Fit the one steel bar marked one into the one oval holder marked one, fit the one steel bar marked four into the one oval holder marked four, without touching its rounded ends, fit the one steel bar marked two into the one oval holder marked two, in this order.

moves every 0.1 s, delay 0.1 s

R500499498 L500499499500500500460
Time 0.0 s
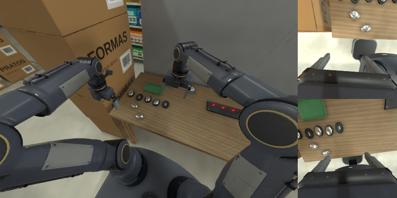C550 R535606346500600500590500457110e560545271 L446614334500600500590500457110e438541258

L501501503500500500460
L503505511500500500460
L506509521500499500500
L508512529501499500468
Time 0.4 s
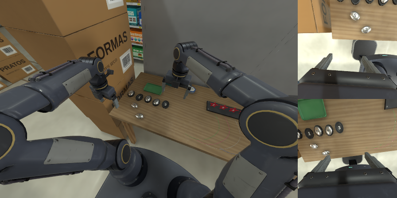C550 R535606346500600500590500457110e560545272 L446616338500600499590500457087e438540261

L509515537501499500500
L510518543500499500500
L511520548500498500500
L512521550501498500500
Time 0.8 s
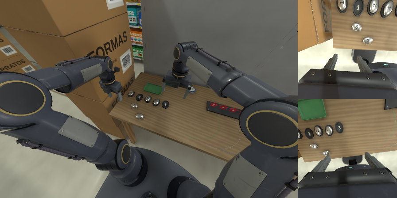C550 R535606346500600500590500457110e560545271 L450623355500600499591500459063e438539279

R501499499 L512522549
L512523548501499500500
L511525549501498500500
L511527547501498500500
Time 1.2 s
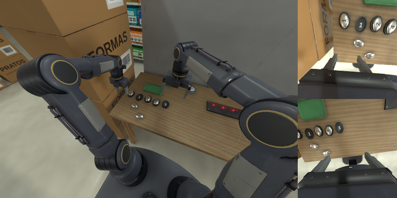C550 R536606346500600500590500457110e560545271 L455633376500600499592500461063e440543303

L511529546501498500500
L510530543501498500500
L508528537501498500500
L506527531501498500500
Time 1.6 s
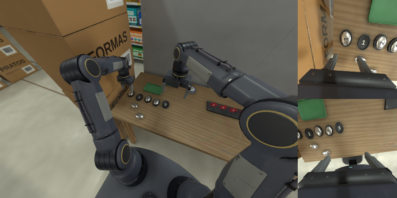C550 R535606346500600500590500457110e560545271 L460646395500600499593499464063e445553323

L505522523
L504517516501499500500
L502510509
hold
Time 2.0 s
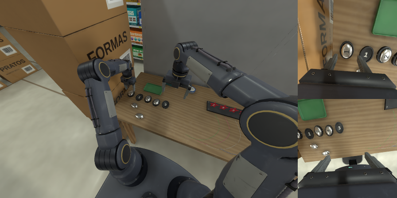C550 R535606346500600500590500457110e560545271 L462655405500600499594499465063e448563334

hold
L501499499
hold
hold
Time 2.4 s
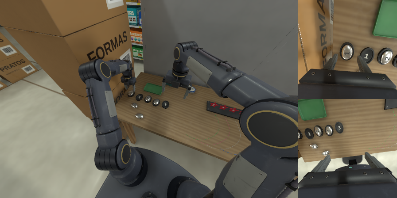C550 R535606346500600500590500457110e560545271 L462656405500600500594500465063e448563336

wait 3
L501498497
hold
hold
L500498499
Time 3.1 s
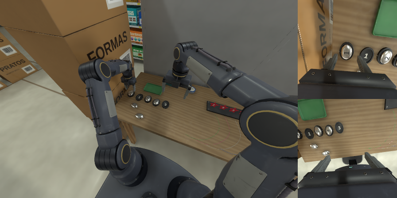C550 R535606346500600500590500457110e560545271 L462656405500600500594500465063e448563335

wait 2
L500505499
L499516500
L498522500500501501500
L499522500
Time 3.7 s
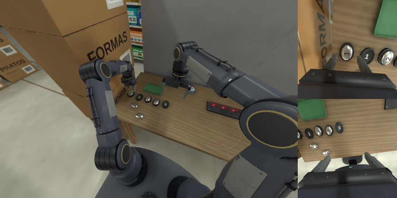C550 R535606346500600500590500457110e560545271 L462659405500600500594500465063e448564336

L500516499
L500510498
L500504499
hold
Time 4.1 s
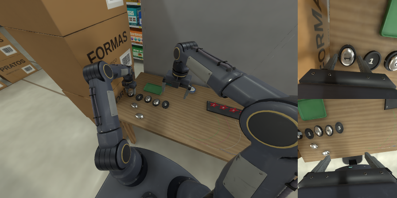C550 R535606346500600500590500457110e560545271 L461666405500600500594500465063e449567339

hold
L500498499500500500472
hold
hold
L501499499
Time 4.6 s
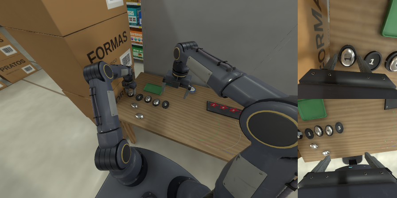C550 R535606346500600500590500457110e560545271 L461667405500600500594500465063e449568339

hold
hold
hold
hold
L501492498
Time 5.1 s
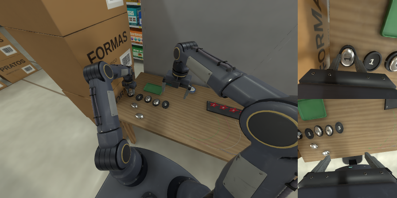C550 R535606346500600500590500457110e560545271 L461667406500600500594500465043e449568339

L502484498
L507476496
L513473492501501500500
L523480486500504500500
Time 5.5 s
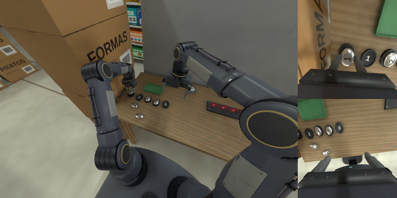C550 R535606346500600500590500457110e560545271 L463660405500600500594500465043e449565337

L530489482499506500500
L533495482499506500500
L528499484500505500500
L522500487500504500500
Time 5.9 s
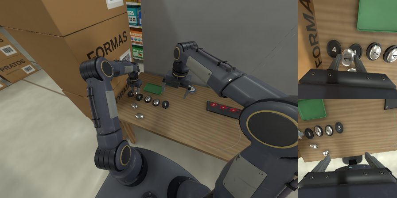C550 R535606346500600500590500457110e560545271 L475656398500600499590500457043e452560333

L515499490500503500500
L509499494
L504499497
hold
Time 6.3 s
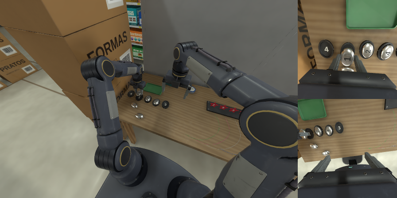C550 R535606346500600500590500457110e560545271 L480656395499600500589500454043e454559332

hold
hold
L500509498
L501519498e498509509
L501523498e499511510
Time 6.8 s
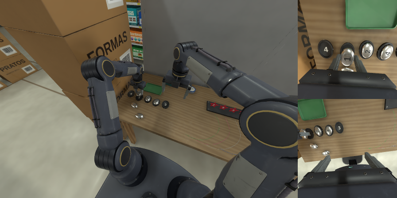C550 R535606346500600500590500457110e560545271 L481658395500600499589500454043e454559333

L500519499
L500512499
L500506499
hold
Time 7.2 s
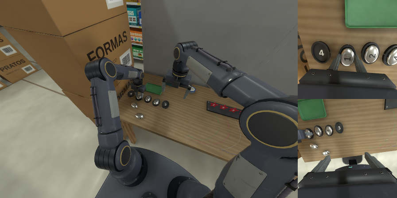C550 R535606346500600500590500457110e560545271 L481666395500600499589500454043e454562336

hold
hold
L501499499500501500519
hold
hold
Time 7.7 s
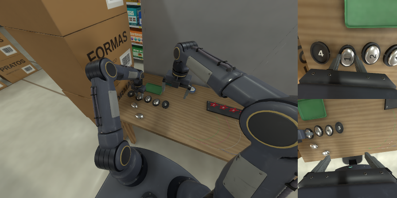C550 R535606346500600500590500457110e560545271 L481667395500600499589500453043e454563336

hold
hold
hold
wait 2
L501490498
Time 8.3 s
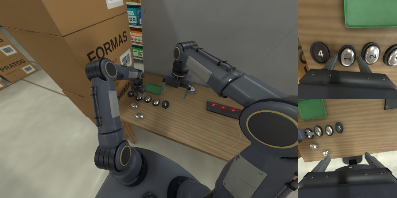C550 R535606346500600500590500457110e560545271 L481667395500600499588500453062e454563336

L503481497
L509474495
L518473492
L532481487500502500500
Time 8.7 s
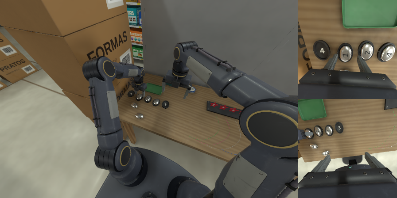C550 R535606346500600500590500457110e560545271 L483659393500600499588500453062e454560333

L543492482500503500500
L549499480500503500500
L549500480501503500500
L543501483
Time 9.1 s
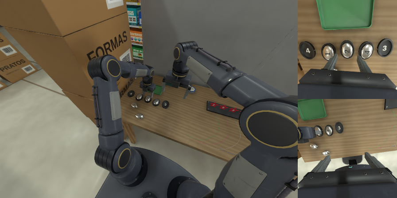C550 R535606346500600500590500457110e559545271 L501656386500600500587500450062e461557331

L536501485500502500500
L527501489
L519500491500502499500
L510499495
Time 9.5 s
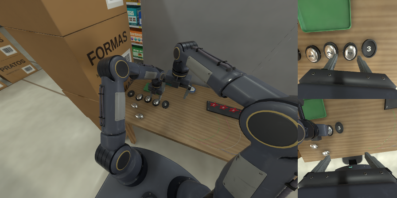C550 R535606346500600500590500457110e559545271 L515656381499600500585500448062e469557332

L504499497500500500500
hold
hold
hold
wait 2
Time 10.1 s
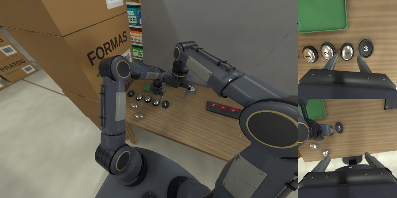C550 R535606346500600500590500457110e559545271 L517656380500600500585500447062e470558332

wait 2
L499509499500501500500
L499519499
L499523499500501500500
L500519499
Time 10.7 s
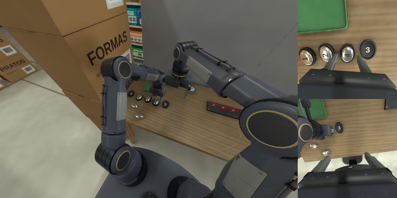C550 R535606346500600500590500457110e559545271 L517662380500600500584500447062e471559333

L500513499
L500507499
hold
hold
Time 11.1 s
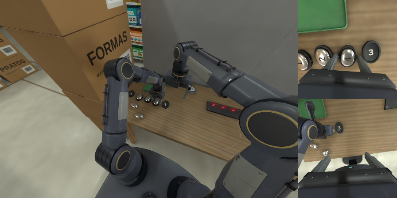C550 R535606346500600500590500457110e559545271 L516667380500600500584500446062e472561335

L501499499500500500472
hold
hold
L500499499
hold
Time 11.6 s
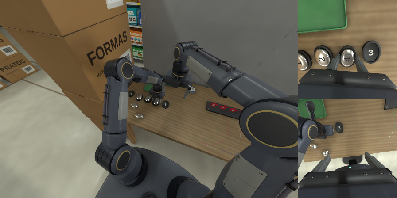C550 R535606346500600500590500457110e559545271 L517667380500600500584500446044e472562335

hold
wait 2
L499491499
L498481500
L494473502
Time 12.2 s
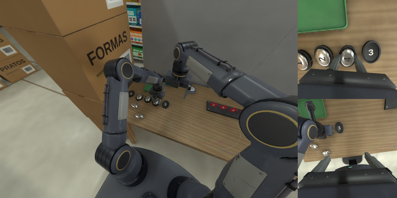C550 R535606346500600500590500457110e559545271 L516666380500600500584500446043e472561335

L487471505
L472478512500497500500
L459488517500495500500
L451497521500494500500
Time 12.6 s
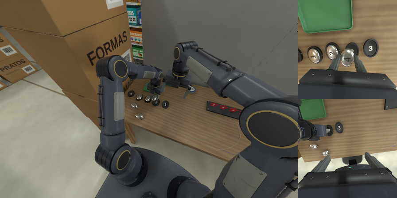C550 R535606346500600500590500457110e559545271 L510655383500600500585500447043e466557332

L450500522500495500500
L449501522500495501500
L451501521501495501500
L452501520501495500500
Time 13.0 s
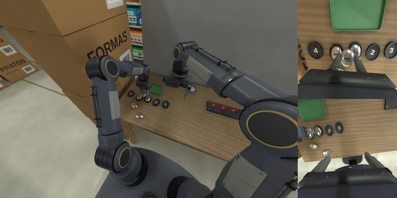C550 R535606346500600500590500457110e560545271 L489655393500600499589500454043e458558332

L453501520500495500500
L459501517500496500500e484511508
L466501514500496501500
L475500510
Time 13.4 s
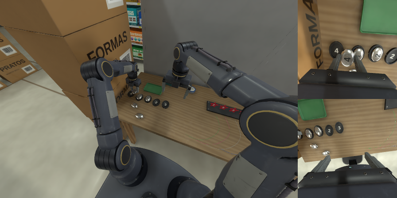C550 R535606346500600500590500457110e560545271 L470656402500600499592500461043e451562334

L483499507501498500500
L491499503
hold
L500499499
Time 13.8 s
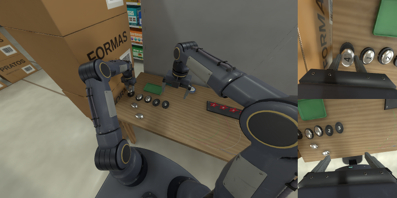C550 R535606346500600500590500457110e560545271 L461657405500600500593500464043e448564336

hold
hold
L500509499
L500518500
L500522500
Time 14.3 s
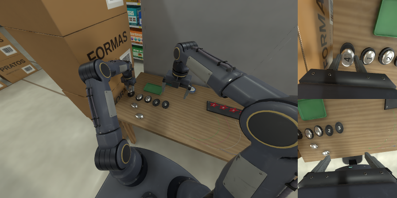C550 R535606346500600500590500457110e560545271 L461658406500600500593500464043e448564336

L500518499
L501512498500500500500
L501506499
hold
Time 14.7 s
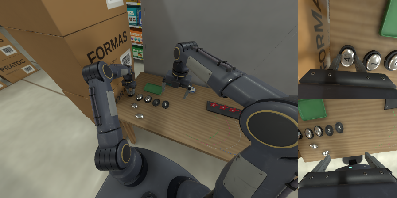C550 R535606346500600500590500457110e560545271 L461666406500600500593500463043e448568339

hold
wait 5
L501499498500500500519
hold
hold
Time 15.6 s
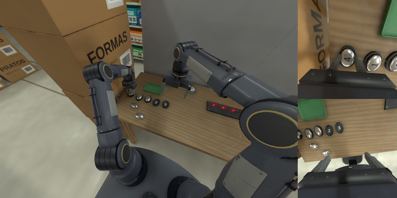C550 R535606346500600500590500457110e560545271 L461667406500600500593500463043e448568339

hold
hold
hold
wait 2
L501490499
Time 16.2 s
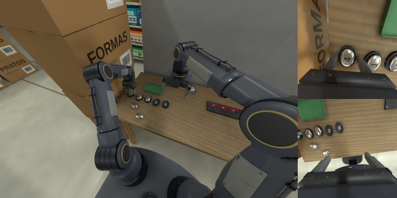C550 R535606346500600500590500457110e560545271 L461667406500600500593500463062e448568339

L503480498
L510472495
L519471490
L534480485
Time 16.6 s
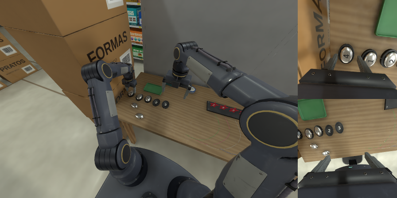C550 R535606346500600500590500457110e560545271 L463660405500600500593500463062e449565337

L546492480500499500500
L551499478
L550501477
L545501479
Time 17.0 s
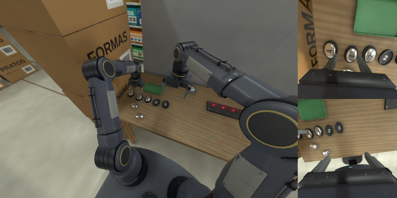C550 R535606346500600500590500457110e560545271 L480655398500600500593500464062e455560333

L538501483
L529500487
L520500491
L512500494
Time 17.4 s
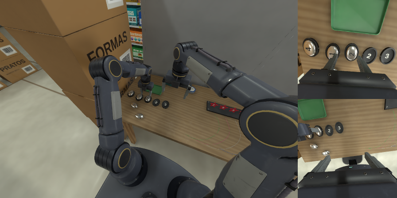C550 R535606346500600500590500457110e559545271 L496656391500600500593500464062e461558332

hold
hold
hold
hold
L501508499500499500500
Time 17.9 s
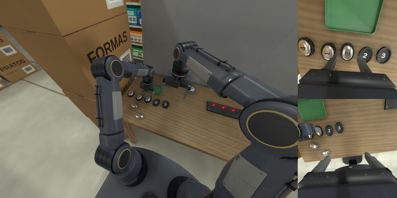C550 R535606346500600500590500457110e560545271 L499657389500600500593500464062e463558332

L501518498
L500522498500499500500
L500518499
L500513499
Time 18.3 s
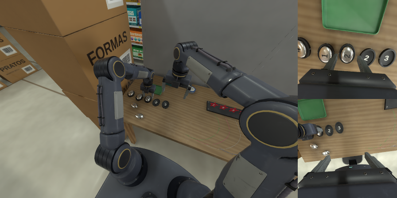C550 R535606346500600500590500457110e559545271 L499663389500600500594500465062e464560335

L500508499
hold
hold
L500499499501499500472
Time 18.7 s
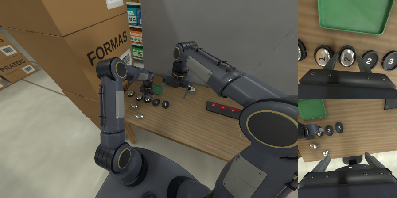C550 R535606346500600500590500457110e559545271 L499667389500600500594500466062e465562336

hold
L500499499500500500500
hold
hold
